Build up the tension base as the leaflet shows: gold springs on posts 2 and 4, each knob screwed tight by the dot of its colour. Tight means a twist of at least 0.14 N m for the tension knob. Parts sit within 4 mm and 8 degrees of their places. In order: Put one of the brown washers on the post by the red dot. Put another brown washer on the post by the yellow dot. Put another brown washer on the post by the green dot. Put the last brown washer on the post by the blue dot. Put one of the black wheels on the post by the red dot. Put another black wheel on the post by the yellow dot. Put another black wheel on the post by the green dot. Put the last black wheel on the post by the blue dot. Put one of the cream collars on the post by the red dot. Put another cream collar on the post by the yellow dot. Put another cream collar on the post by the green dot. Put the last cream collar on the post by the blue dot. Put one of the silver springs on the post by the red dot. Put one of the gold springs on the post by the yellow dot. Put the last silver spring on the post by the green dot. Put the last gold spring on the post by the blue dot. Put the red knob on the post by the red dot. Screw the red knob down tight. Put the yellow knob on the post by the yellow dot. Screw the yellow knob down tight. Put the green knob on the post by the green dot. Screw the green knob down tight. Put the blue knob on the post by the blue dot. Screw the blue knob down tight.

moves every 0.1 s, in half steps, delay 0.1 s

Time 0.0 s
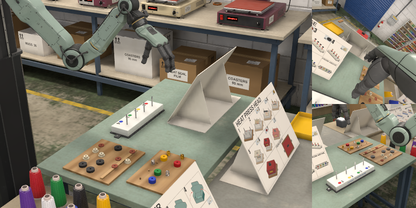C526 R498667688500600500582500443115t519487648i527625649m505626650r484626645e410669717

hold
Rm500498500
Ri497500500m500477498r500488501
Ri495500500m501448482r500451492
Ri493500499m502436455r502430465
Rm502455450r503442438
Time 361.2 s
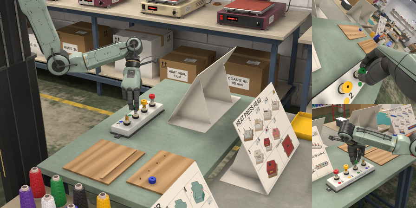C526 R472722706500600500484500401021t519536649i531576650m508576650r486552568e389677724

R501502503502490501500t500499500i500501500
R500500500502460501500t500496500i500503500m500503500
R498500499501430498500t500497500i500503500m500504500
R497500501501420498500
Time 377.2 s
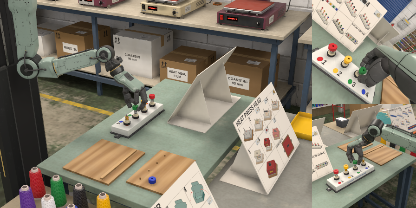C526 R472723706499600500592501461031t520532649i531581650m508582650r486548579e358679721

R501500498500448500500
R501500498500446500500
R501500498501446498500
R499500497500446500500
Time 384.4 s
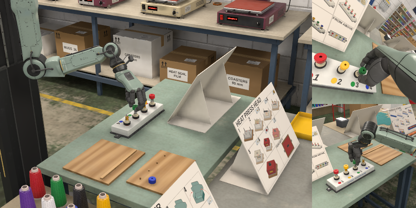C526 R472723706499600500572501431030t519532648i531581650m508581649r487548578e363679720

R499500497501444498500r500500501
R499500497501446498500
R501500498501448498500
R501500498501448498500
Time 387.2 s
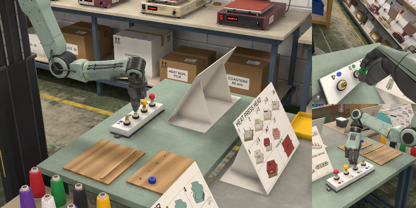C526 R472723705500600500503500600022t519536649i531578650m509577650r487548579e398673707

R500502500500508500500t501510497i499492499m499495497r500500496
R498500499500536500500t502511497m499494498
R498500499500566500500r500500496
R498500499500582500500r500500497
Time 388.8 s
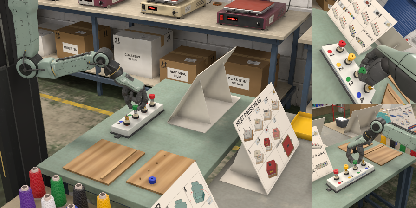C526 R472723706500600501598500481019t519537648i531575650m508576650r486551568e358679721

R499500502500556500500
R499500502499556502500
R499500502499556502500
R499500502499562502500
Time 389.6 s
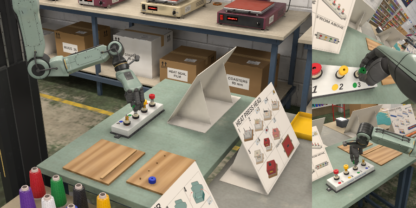C526 R472723706501600500543500410019t519537648i531575650m508576650r486551568e370679721

R502500501501584503500
R502500501501566503500
R502498501501532503500
hold
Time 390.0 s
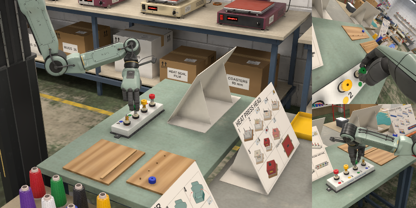C526 R472723706501600500486500401019t519537648i531575650m507576650r486551568e388677724

hold
R499500502500498500500t502508498i499495498m500496498r500501500
R499500502500496500500t500503500i500498500m500499500
Rt499500500i500501500m500501500r500499500
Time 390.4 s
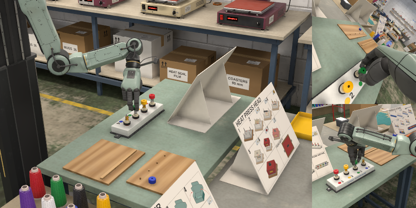C526 R472723706500600500483500402019t519537648i531575650m507576650r486551567e389677724

R500500500502496501500t500499500r500499500
Rm500501500
R500500500500490500500t500499500i500501500m500501500
R500502500500462500500t500497500i500503500m500503500
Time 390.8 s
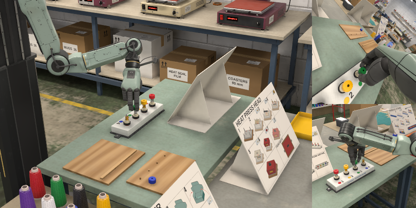C526 R472723706500600500485500401022t519535648i531577650m507577650r486550568e389677724

R497502501500432500500m500503500
R496498500501418498500t500498500r500500501
R496498498501418498500i500502500r500499506
R496500498499424497500t500499501r500499506
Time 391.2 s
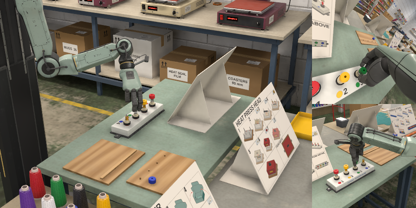C526 R472723707499600501529501404028t519533648i531580650m507580650r486550568e376679721

R498500499499428497500r500499507
R500500500501434498500i499500500m501501500r500499506
R499498497501440498500t501499500r500499505
R499500497499444497500r500500503
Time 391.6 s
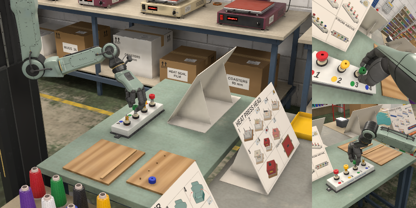C526 R472723706499600500575501434030t519532649i531581650m508581650r487549576e362679720

R499500497499446497500
R499500497501446498500r500500501
R501498498501446498500
R501500498501448498500
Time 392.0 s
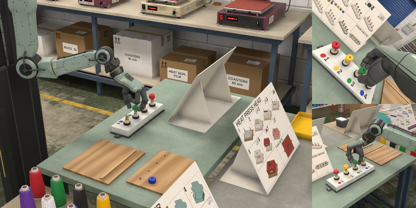C526 R472723706499600500596500471031t519531649i530581650m508582650r487548579e358679721

R501500498500448500500
R499500497500446500500
R499500497502444501500
R501500498502440501500
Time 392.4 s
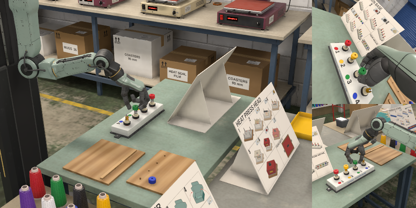C526 R472723706500600499599500512031t519531649i530581650m508582650r487548580e361679721

R501500498500436500500
R501500498500432500500
R501500498501426503500
R501500498501420503500
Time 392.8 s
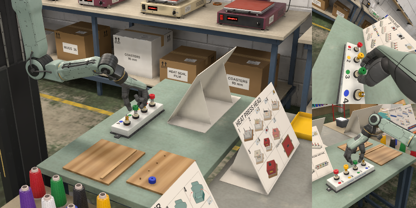C526 R472723706501600500582499557031t519531649i530581650m508582650r487548580e371679718

R503500499499418502500
R503500499499416502500
R501500498500414504500
R500500500500428504500
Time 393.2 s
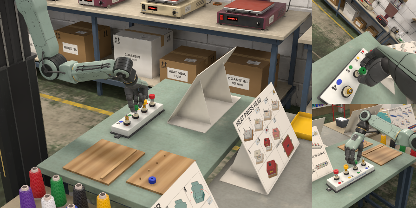C526 R472723705501600499533500594031t519531649i530581650m508582650r487548580e389676710

R502498501501462503500
hold
R497500501
hold
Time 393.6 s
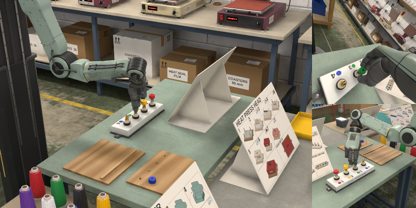C526 R473723705500600500500500600031t519531649i530581650m508582650r487548580e398673707

hold
Rt500502500i500498500m500498500
R500500500500502500500t500505500i500495500m500495500
R500500500500504500500t500505500i500494500m500494500
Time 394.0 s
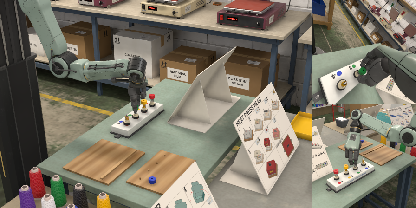C526 R472723705500600500500500600030t519531649i530581650m508581650r487548580e398673707

Rt500505500i500494500m500494500
R500500500498504499500t500505500i500499500m500499500
Rt500501499i500498499m500498499
R499500497500502500500t500505498i500495498m499496498r500500499
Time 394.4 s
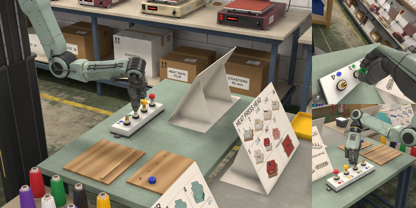C526 R472723705500600500503500600021t520536649i531576651m509577651r487548580e398673707

R498500499502508501500t501510497i499493498m499493497r500500496
R498500499500538500500t501512497i499492498m499492497
R498500499500570500500r500500496
R498498499500584500500r500500497
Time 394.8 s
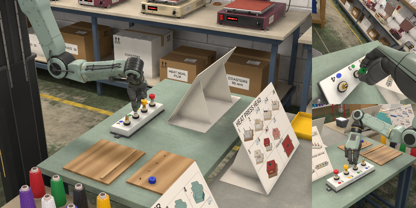C526 R472723705500600500516500599019t519537648i531575650m508576650r487548576e394675708

R498500499500586500500m500494498r500500497
R498500499498584499500t502511497r500501497
R497500501499580497500
R497500501499574497500r500501497
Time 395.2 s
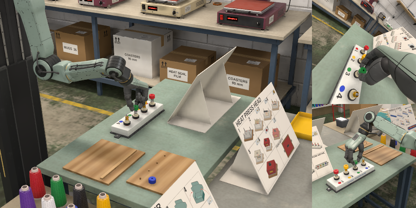C526 R472723706499600500572501569019t519537648i531575650m508576650r487549573e377679715

R497498501498570499500
R497500501498564499500r500501497
R497500501499560497500
R499498502499556497500
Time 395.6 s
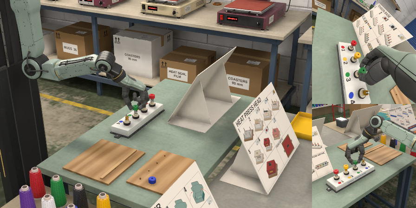C526 R472723706499600500597501522019t519538648i531575650m508576650r487550569e363679721

R499498502500554500500r500502499
R499500502500554500500
R499500502498554499500
R499498502498554499500
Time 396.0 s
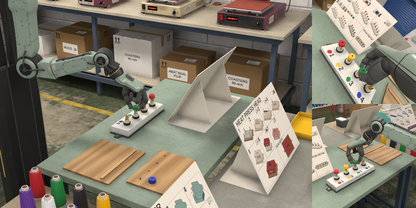C526 R472723706500600501598500480019t519537648i531575650m508576650r487552568e358679721

R499498502500554500500
R499500502499554502500
R499500502499556502500
R499500502499562502500
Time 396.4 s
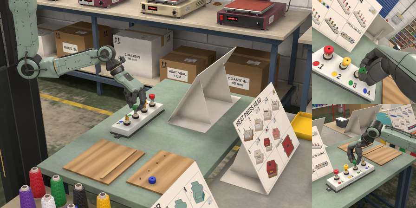C526 R472723706500600500581500442019t519538648i531575650m508576650r487552567e359679720

R501500503499568502500
R501500503502574501500
R502500501502580501500
R502500501501584503500
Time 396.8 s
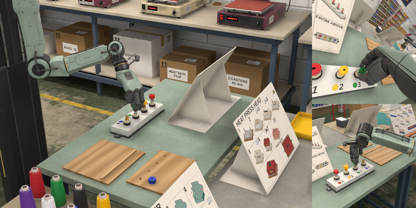C526 R472723706501600500542500409019t519538648i531575650m508576650r487552567e371679721

R502498501501586503500
R502498501501562503500
R502498501501526503500
hold
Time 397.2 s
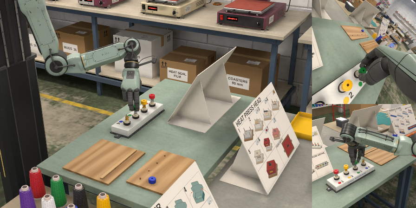C526 R472723706501600500485500401019t519537648i531575650m508576650r487552567e388677724

hold
Rt501508498i499495498m500495498
R500500500500498500500t500502500i500498500m500499500
R499500502500496500500t500499500i500501500m500501500
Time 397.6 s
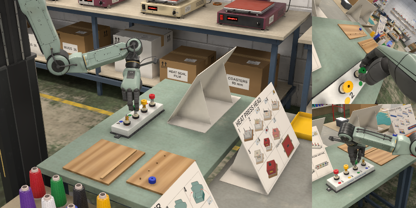C526 R472723706500600500483500401019t519537648i531575650m508576650r487552567e389677724

R499500502500496500500
R500500500500496500500t500499500i500501500m500501500
R500500500500490500500i500501500m500501500
R500500500500462500500t500497500i500503500m500504500
